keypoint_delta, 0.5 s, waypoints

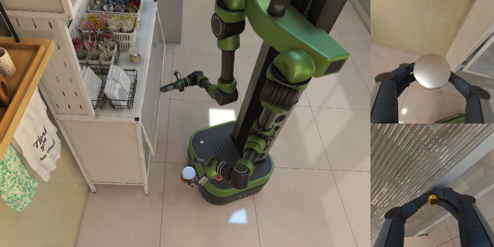R -67 1293 1241, -90 44 -2, 27 57 77, 6, tips 0 -13 142, 12 9 143, -12 12 145. L 78 1099 553, -84 55 -3, -10 -10 99, 47, tips 0 32 145, 12 -32 146, -12 -34 146. Camera 1798, 5 80 60, 100 -6 0

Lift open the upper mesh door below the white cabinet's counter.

R564417485559586534566569525t500524487i500484493m500479490 L500499500502503485499500514t500483495i500515496m500515497
